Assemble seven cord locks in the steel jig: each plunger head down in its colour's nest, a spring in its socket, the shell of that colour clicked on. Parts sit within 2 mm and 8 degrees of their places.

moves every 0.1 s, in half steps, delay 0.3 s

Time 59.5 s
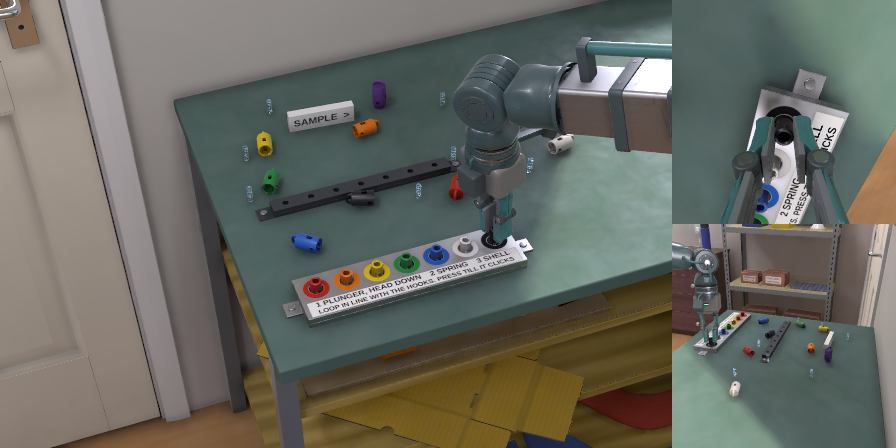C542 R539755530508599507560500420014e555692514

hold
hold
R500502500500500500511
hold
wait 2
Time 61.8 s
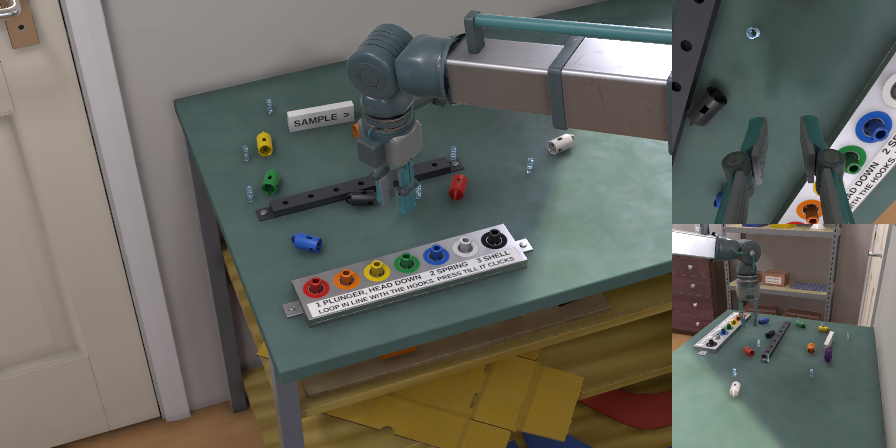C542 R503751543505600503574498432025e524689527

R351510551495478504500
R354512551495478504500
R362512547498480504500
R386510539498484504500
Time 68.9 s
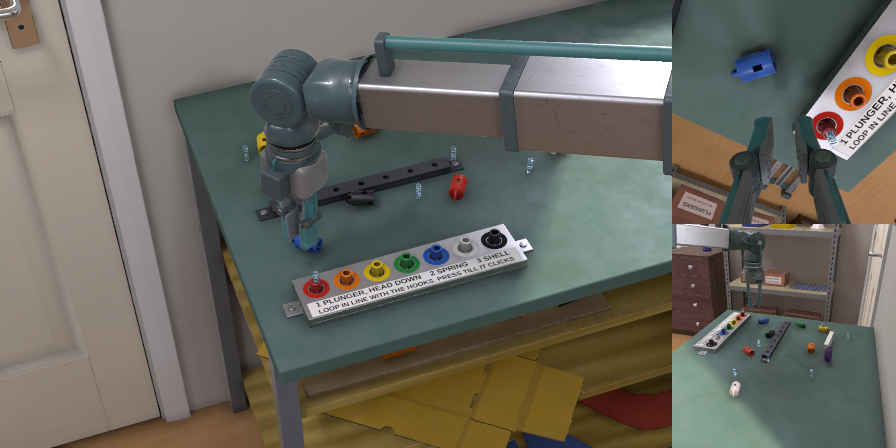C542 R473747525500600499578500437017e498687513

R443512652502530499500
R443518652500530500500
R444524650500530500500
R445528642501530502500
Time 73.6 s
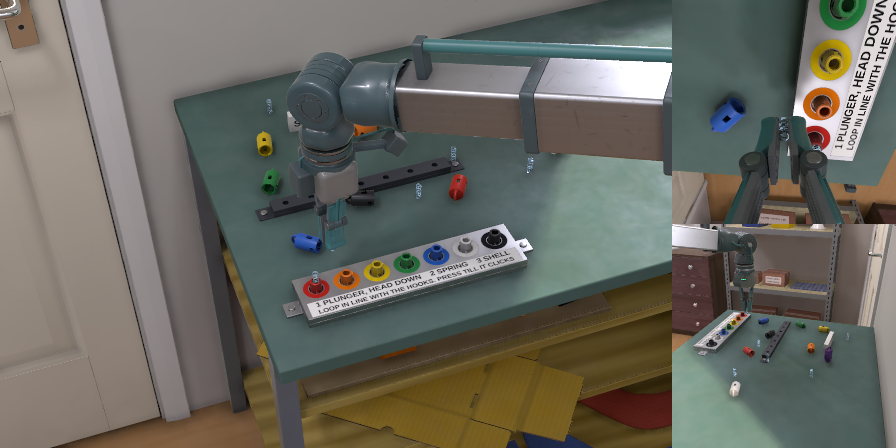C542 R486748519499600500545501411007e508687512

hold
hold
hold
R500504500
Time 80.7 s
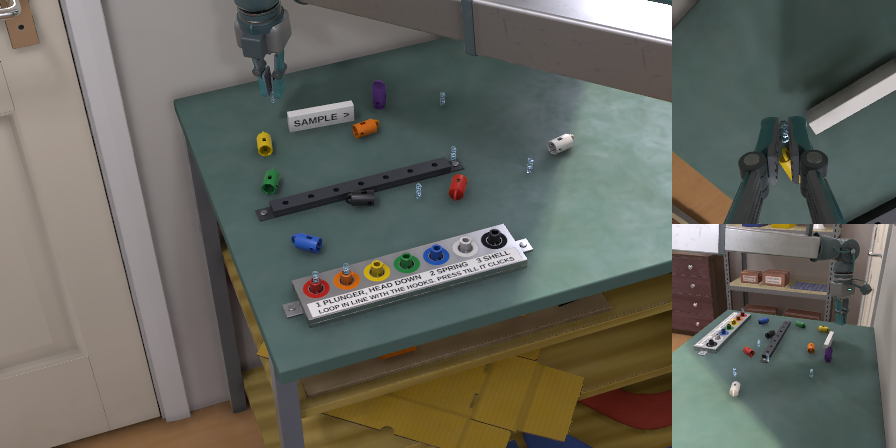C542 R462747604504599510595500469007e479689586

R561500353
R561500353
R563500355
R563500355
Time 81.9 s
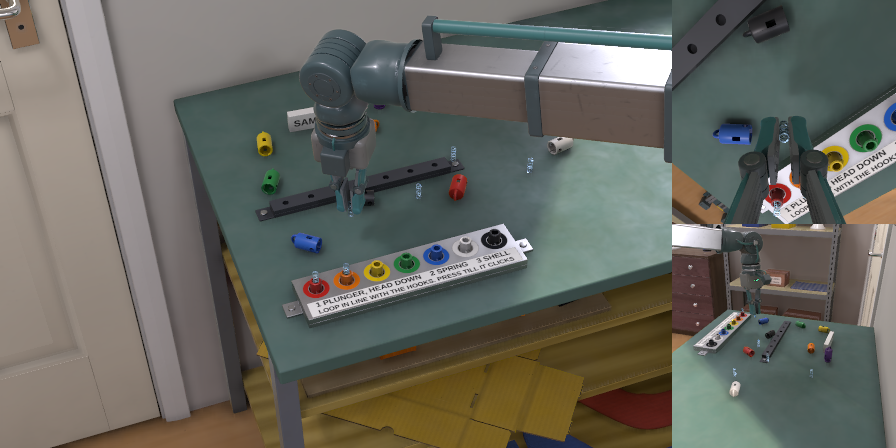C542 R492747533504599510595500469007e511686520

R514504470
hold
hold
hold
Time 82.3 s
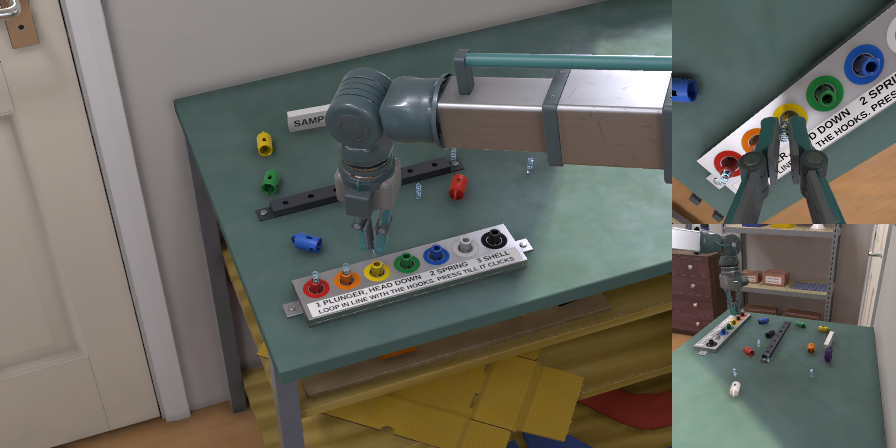C542 R499749518504599510595500469007e519688505

hold
R500506500500498500500
R502510499
R502516499
R500518500
R500520500
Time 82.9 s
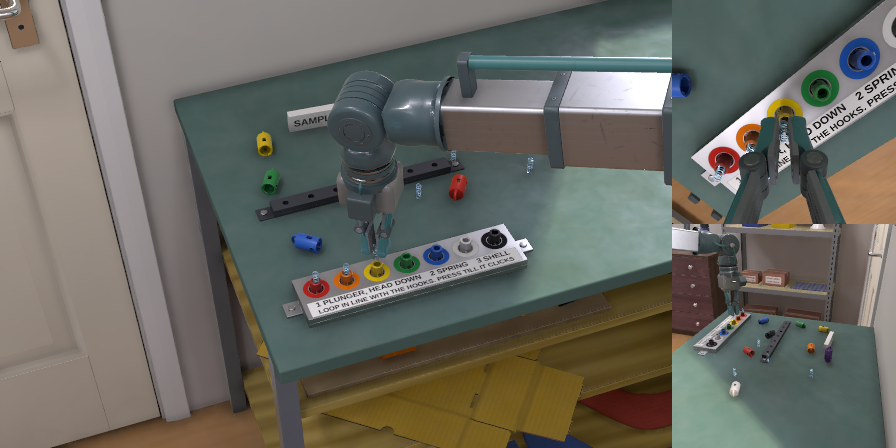C542 R499749517504599510595499469007e520688503

R500518500
R500512500
hold
hold
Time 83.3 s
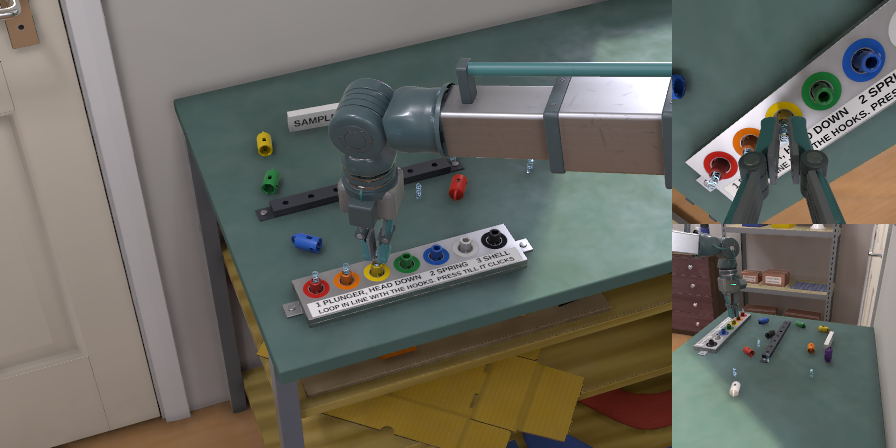C542 R499752517504599510595499470007e520690503

hold
R500500500500500500510
hold
hold
hold
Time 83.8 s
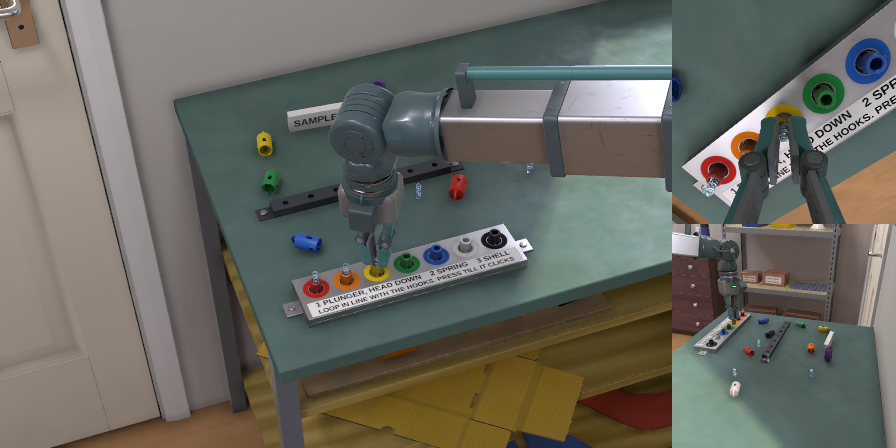C542 R499753517504599510595499470007e520692503

hold
hold
hold
R500492500
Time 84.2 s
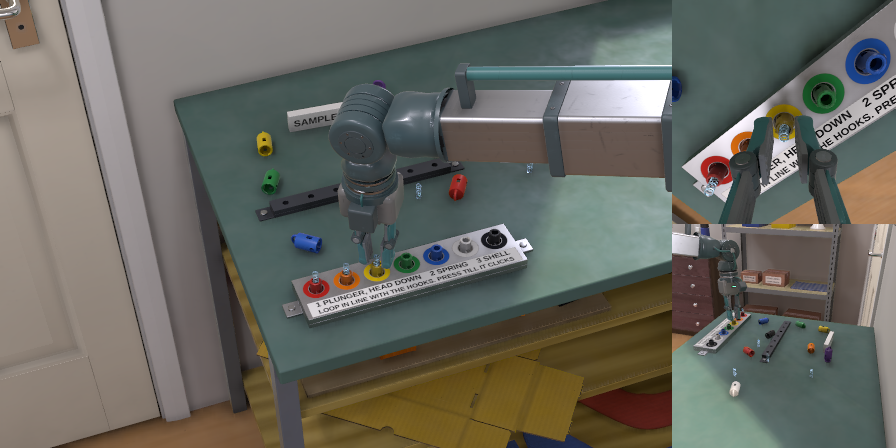C542 R499753517504599510595499470017e520692503

R501484502
R503472510
R510464523498500501500
R522470560496500501500
R536482598491500502500
R551502633490500503500
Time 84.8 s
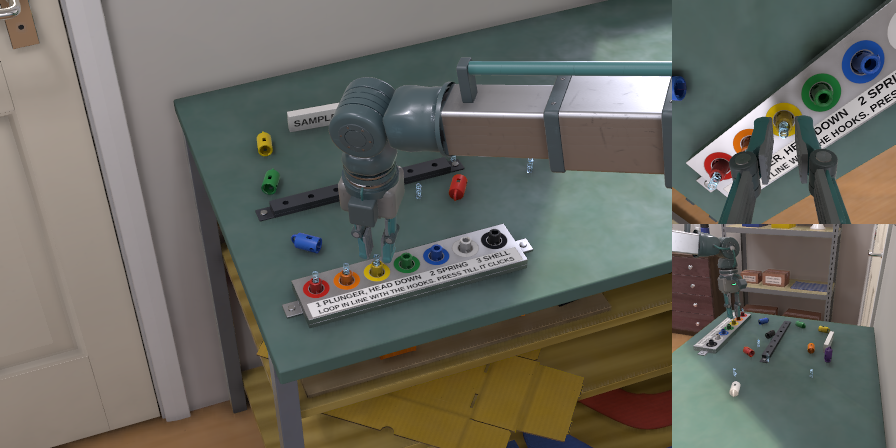C542 R500750518504599510595499470017e520690503

R558516651490500503500
R560528654490500503500
R555532642493500504500
R543528608494500502500
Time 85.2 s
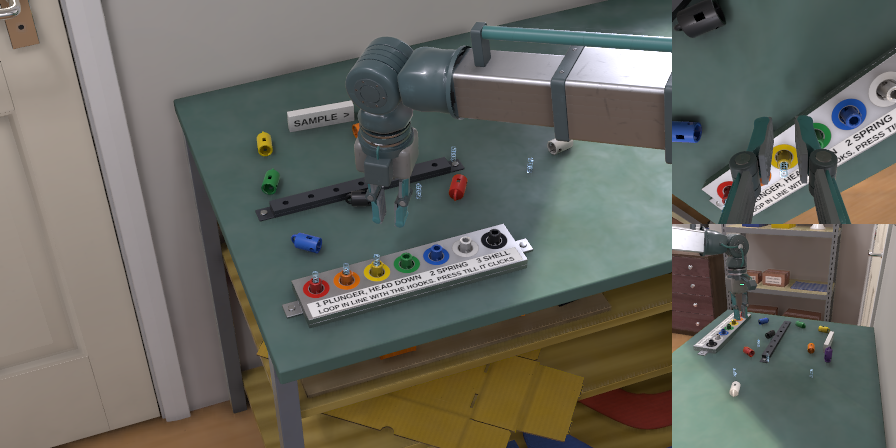C542 R505748534502600505595500470017e525687516

R526518570
R513510534
R505504515500500500500
hold
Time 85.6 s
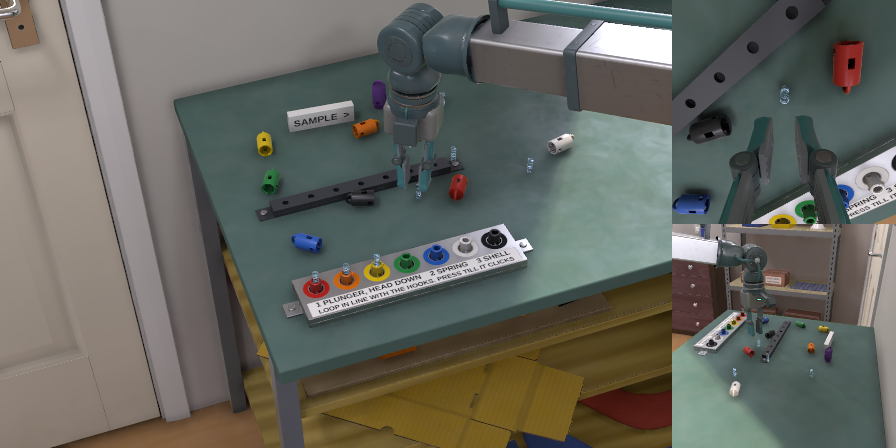C542 R514753555500600500595500470017e533691539

hold
hold
R502514499
R502526499
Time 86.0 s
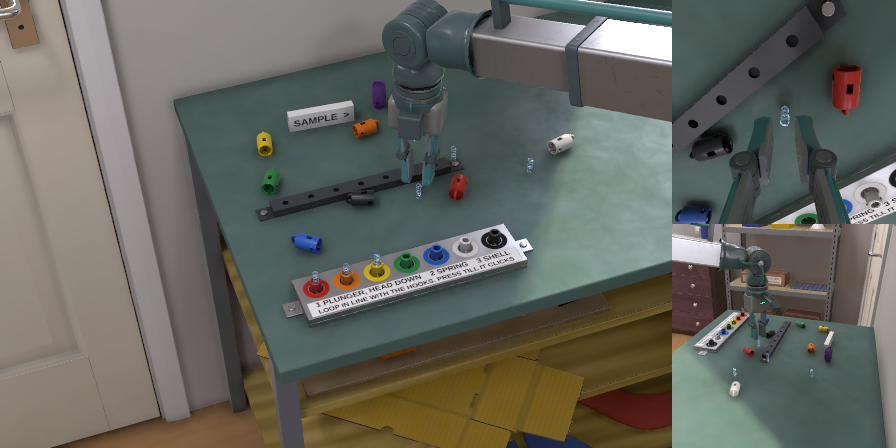C542 R515753558500600500595500470017e534692543

R502532499
R500528500
R500518500
R500510500
hold
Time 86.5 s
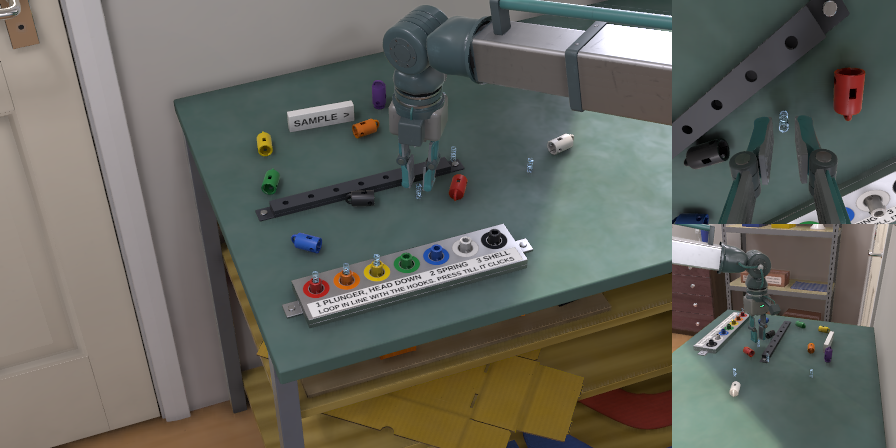C542 R515756558500600500595500470017e534694543

hold
hold
R500500500500500500490
hold
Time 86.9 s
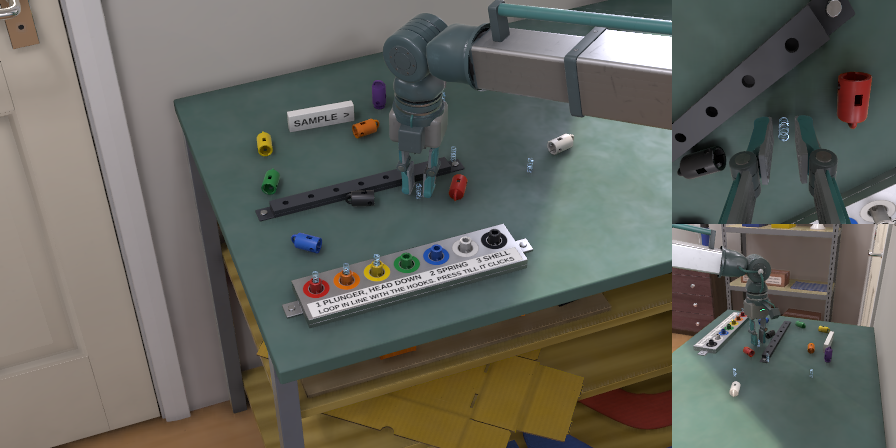C542 R515759558500600500595500470017e534696543

hold
hold
hold
R500494497
R499484493500500500497
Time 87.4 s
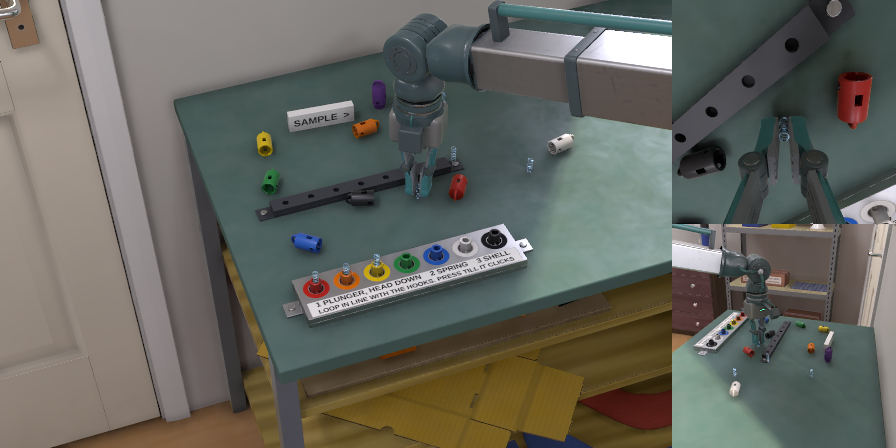C542 R515759558500600500595500470007e534696543

R496464477
R492448454
R486442422
R484448395
R481466379
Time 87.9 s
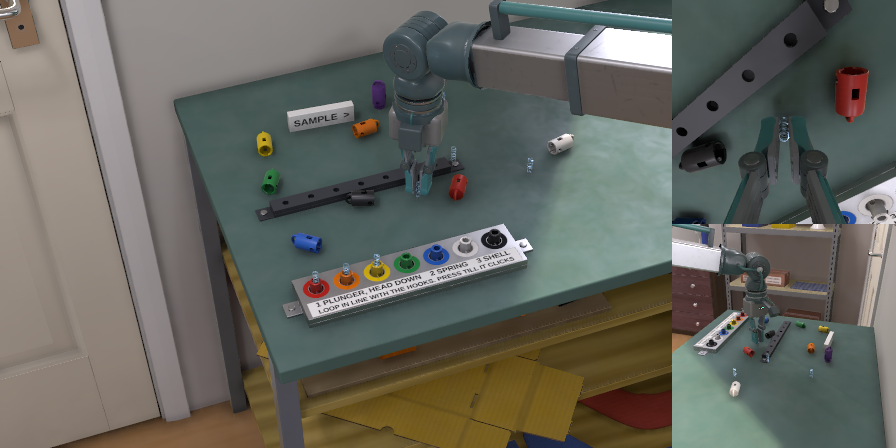C542 R515757557500600500595500470007e534694542

R480482372
R480498375
R482508387
R485512415
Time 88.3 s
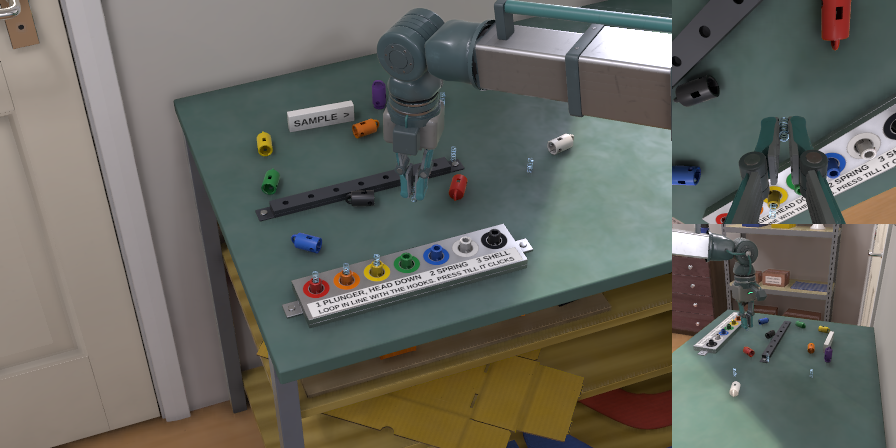C542 R512748542500600500595500470007e533687529

R490510445
R495506473
hold
hold
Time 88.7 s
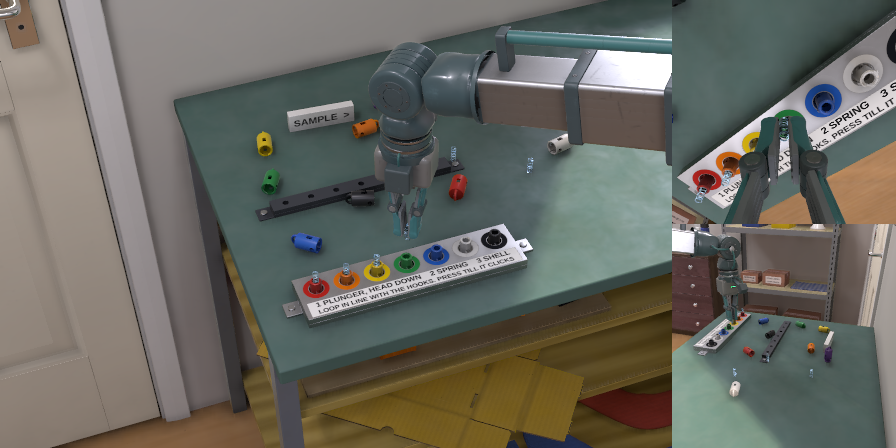C542 R509748524500600501595500470007e531687513

hold
hold
R500506500
R503510500
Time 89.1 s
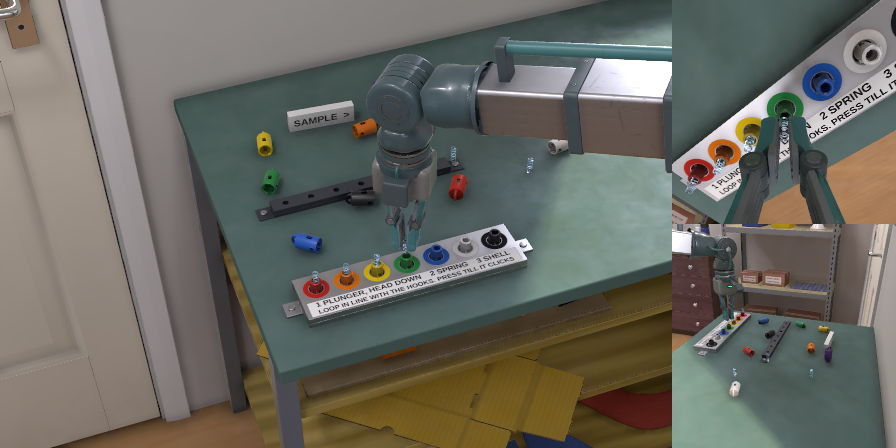C542 R509749520500600500595500470007e531688510

R503516500
R500518500
R500520500
R500518500
hold
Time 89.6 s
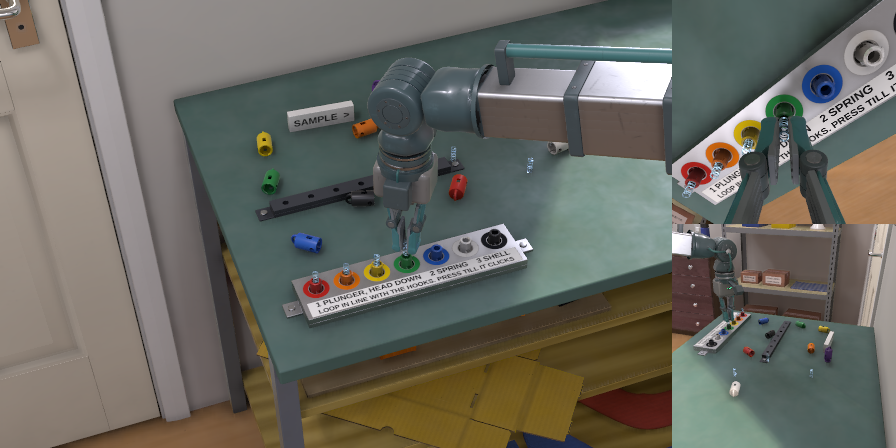C542 R509751520500600500595500470007e531689510

R500506500
hold
hold
R500500500500500500510
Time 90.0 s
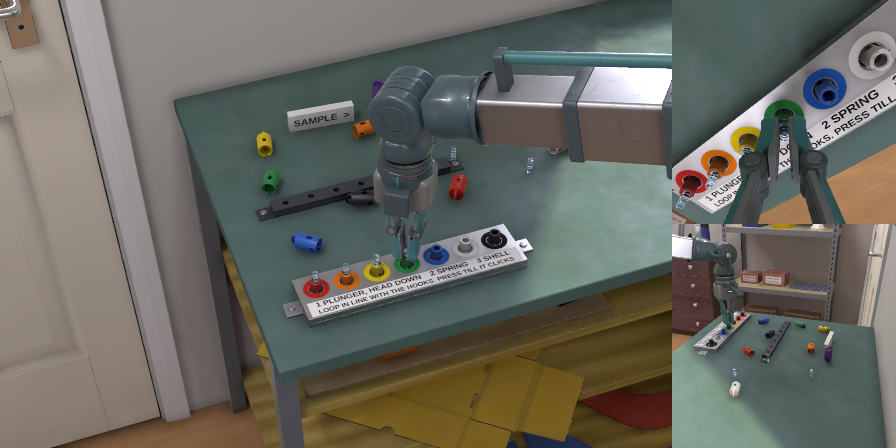C542 R509753520500600500595500470007e531691510

hold
hold
hold
hold
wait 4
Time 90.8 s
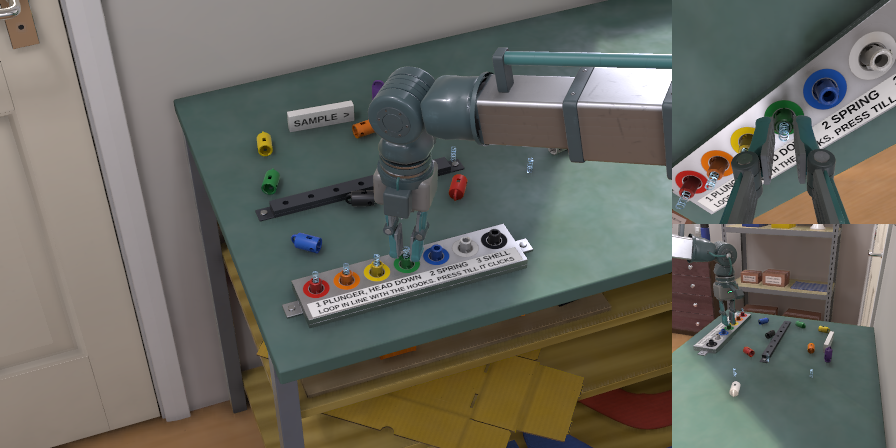C542 R509754520500600500595500470017e531691510

R500494500
R502484506500502500500
R509470526500510500500
R518462555500520500500
R532468593500532500500
R543480624500542500500
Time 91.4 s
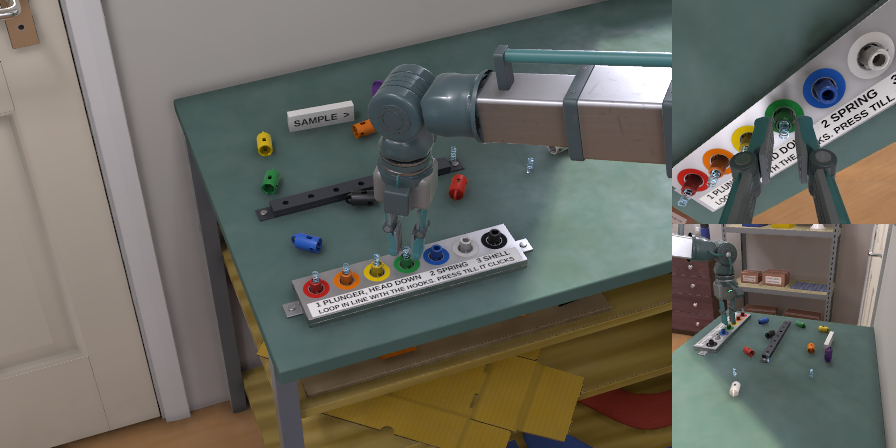C542 R509752521500600500595500469017e531691510

R550494644500550500500
R553506655500554500500
R554516656500554500500
R554522656500554500500
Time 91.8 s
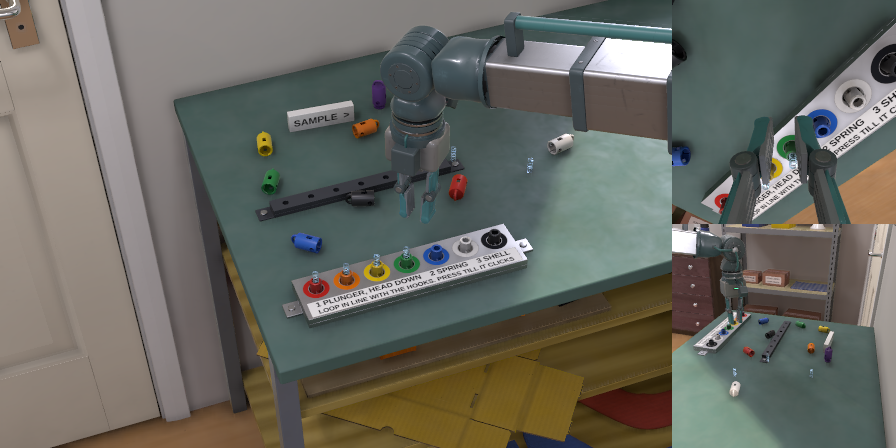C542 R514747536500600500588500453017e535686521

R551524649502552499500
R546522634502546499500
R536518601502534499500
R525512566502522499500
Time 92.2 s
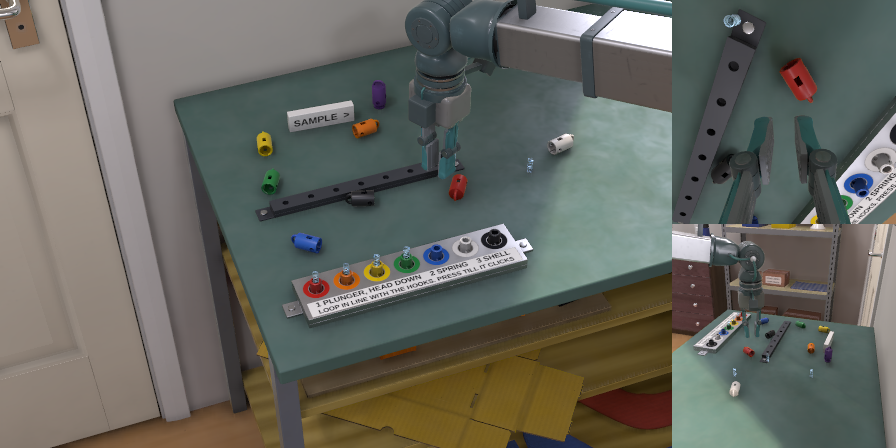C542 R523750561500600499570500428017e541688543

R512506532
R505502515
R501500504501502502500
hold
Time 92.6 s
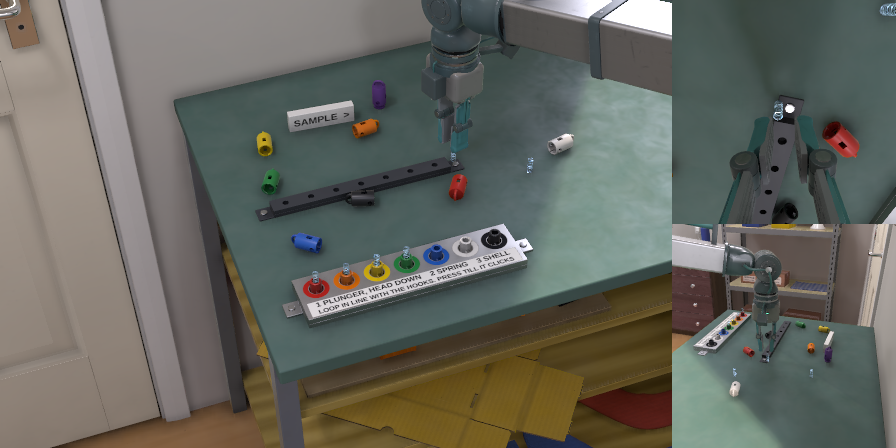C542 R529753577500600499555499416017e546691559

hold
R499500498500500500500
hold
R500502500
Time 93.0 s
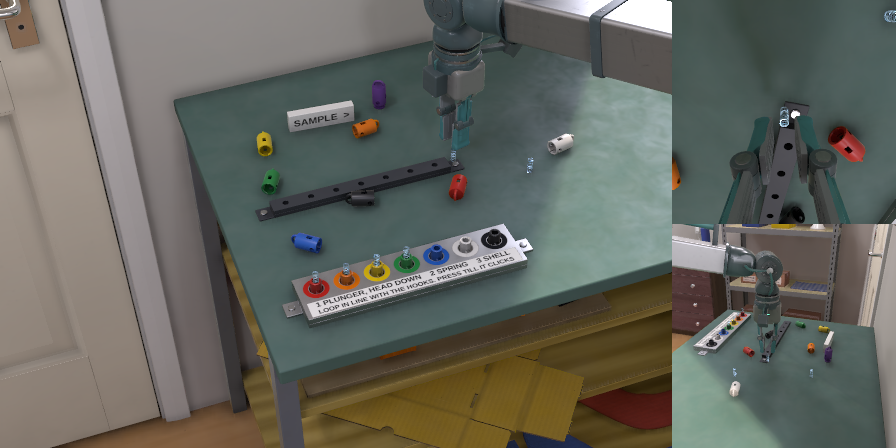C542 R529753578500600500553500415017e546691561

R500512500
R500524500
R499532498
R499530498
R499520498
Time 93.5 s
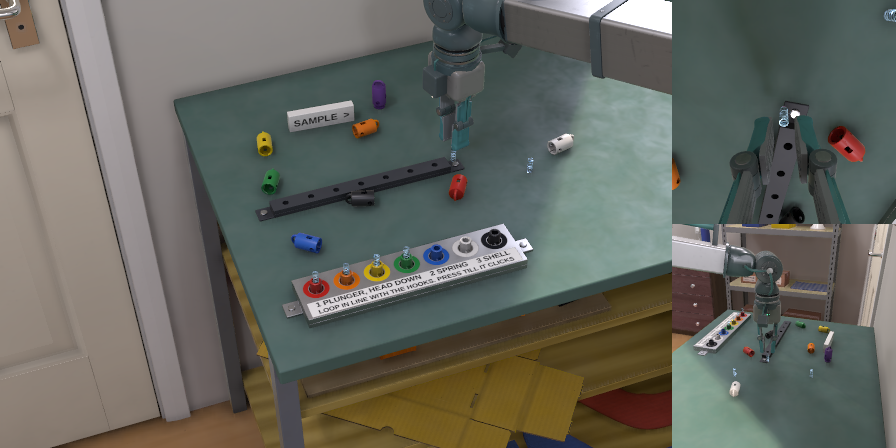C542 R529753578500600500553500415017e546691561

R500510500
hold
hold
hold
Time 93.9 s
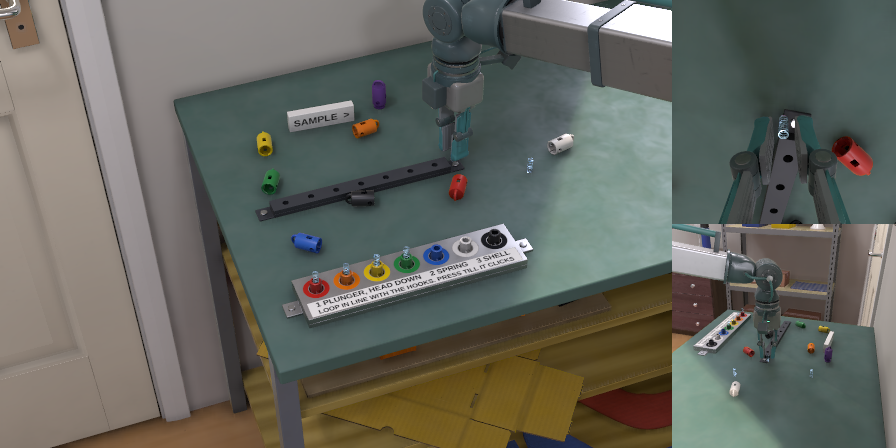C542 R529758578500600500553500416017e546695561

R500500500500500500490
hold
hold
hold
hold
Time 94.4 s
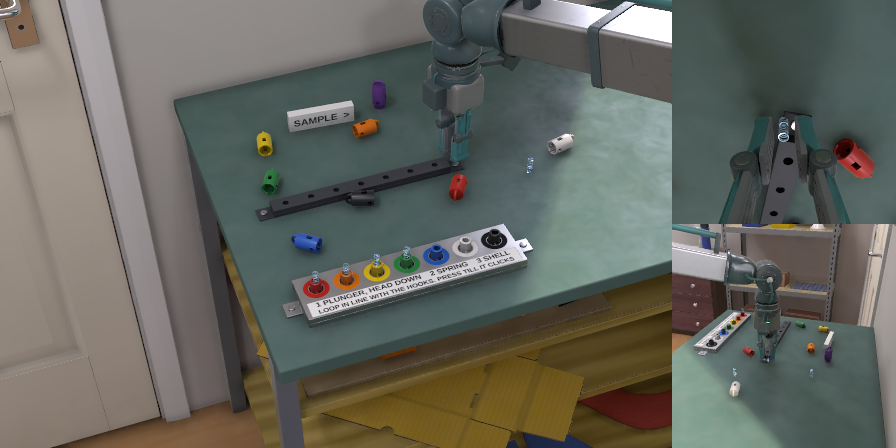C542 R529758578500600500553500416017e546696561

hold
R500496500500500500497
R499492498
R498476486
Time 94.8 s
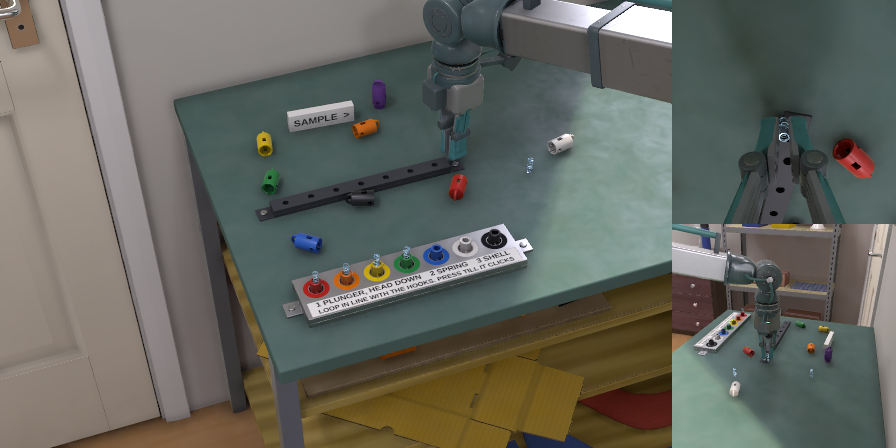C542 R529758578500600500553500416007e546696561

R494454463
R487438429
R481434398
R476446373
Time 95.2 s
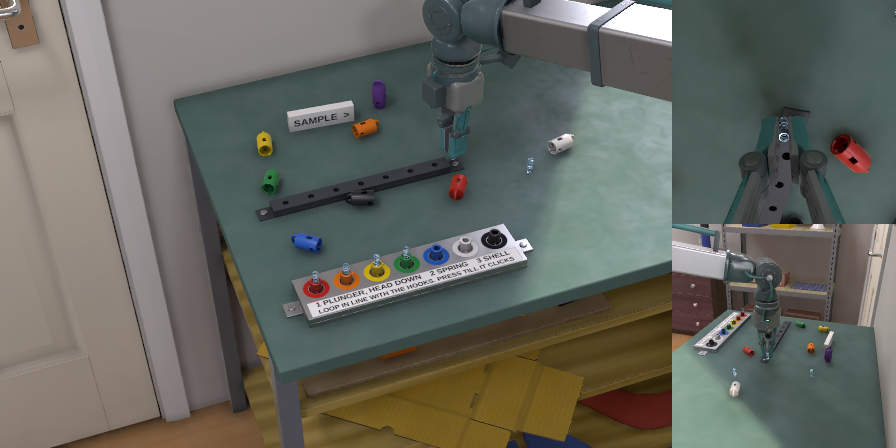C542 R528756577500600500553500415007e546695560

R474464359
R475486353
R473502352
R474514356
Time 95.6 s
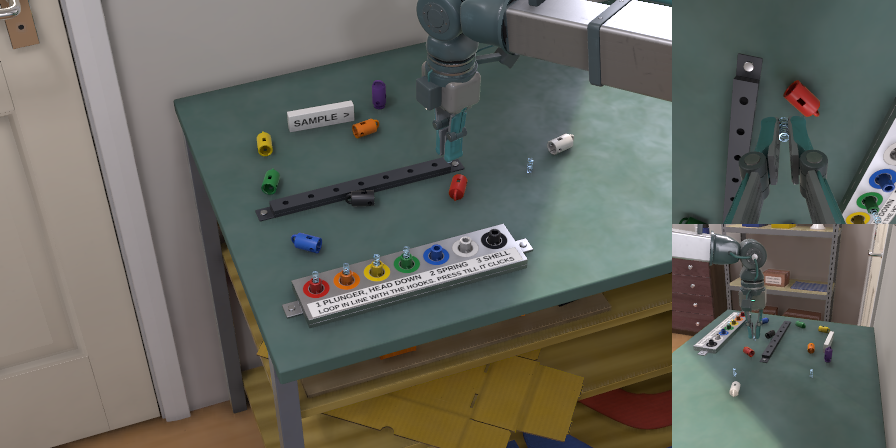C542 R525746561500600500554500416007e545686547

R477522365
R480522388
R486518422
R491512455
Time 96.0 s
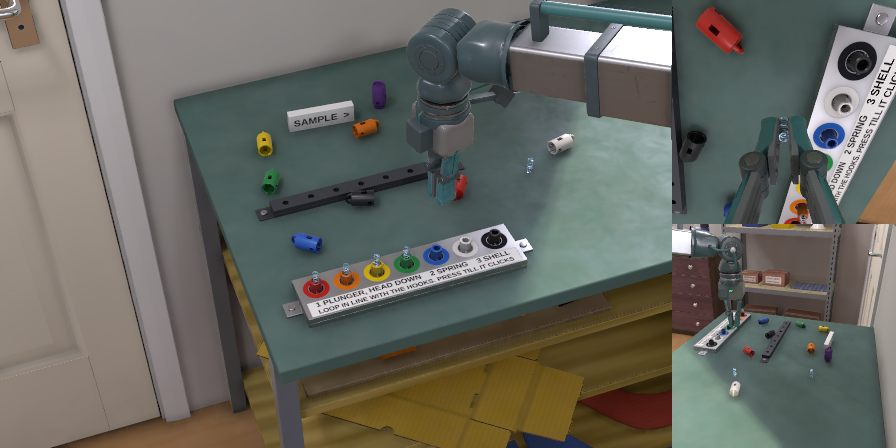C542 R521746537500600500553500416007e542685526

hold
hold
hold
hold
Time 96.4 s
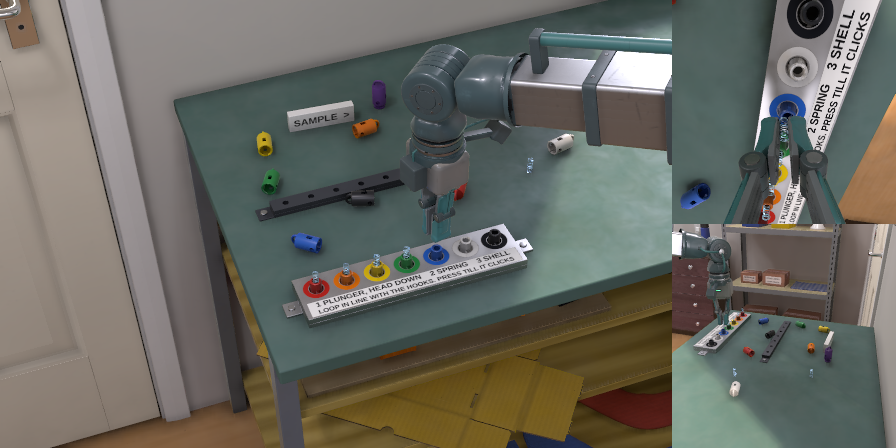C542 R519749524500600500553500415007e541687513

R500504500
R501510502
R500516500
R500518500
R500518500
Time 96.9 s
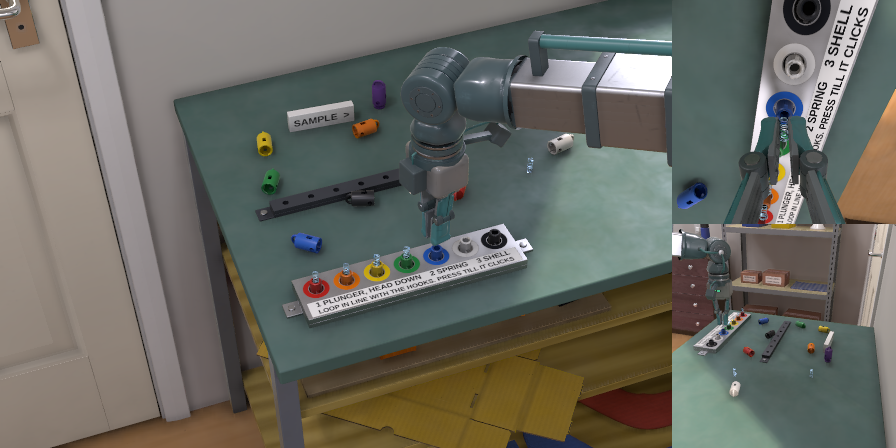C542 R519750524500600500553500416007e541688512

R500516500
hold
hold
hold
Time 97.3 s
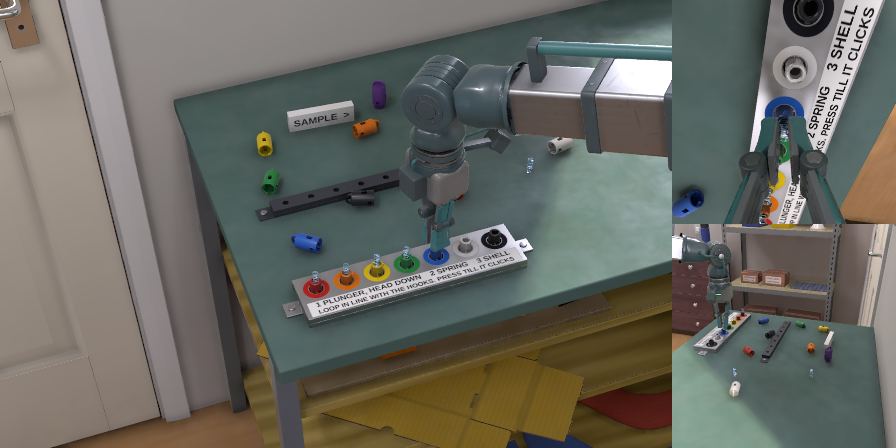C542 R519753524500600500553500416007e541690512

hold
R500500500500500500510
hold
hold
hold
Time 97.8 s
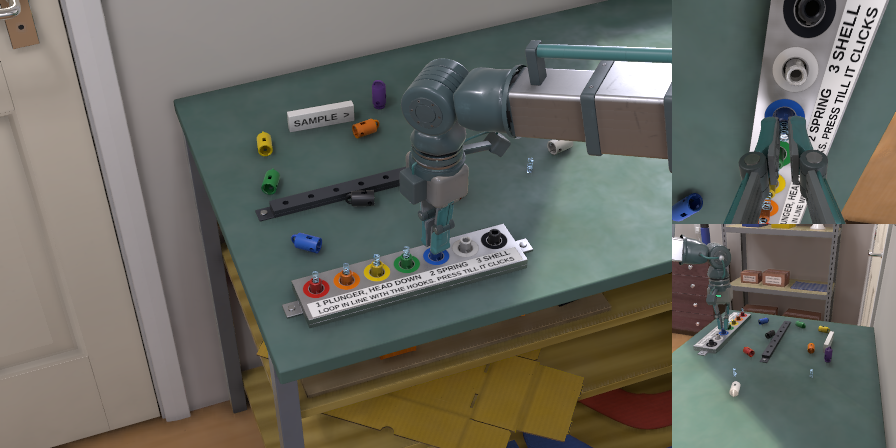C542 R519753524500600500553500416007e541691512

R500496500
R500490500
R501478504
R503466513
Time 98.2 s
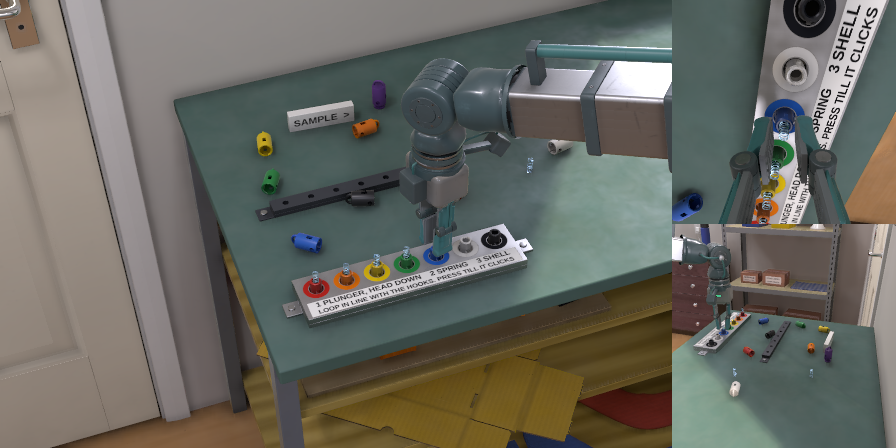C542 R519753524500600500553500416017e541691512

R504464539500498500500
R507472573
R510486610500496500500
R512494637500496500500
